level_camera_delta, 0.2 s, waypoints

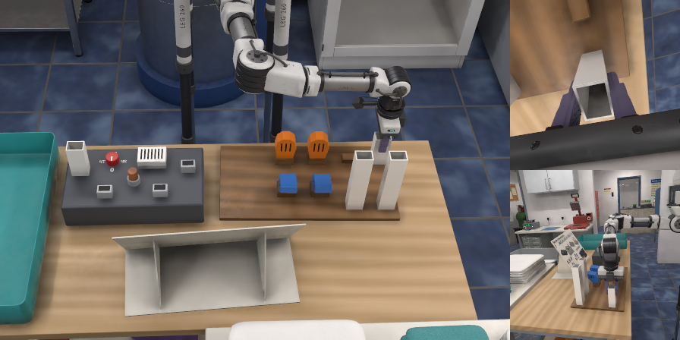R 390 1456 1358, 0 100 0, -1 0 100, 32. Base. Camera 1541, 2 76 65, 100 -3 0

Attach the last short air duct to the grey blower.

R500500500500500500490 B500500500
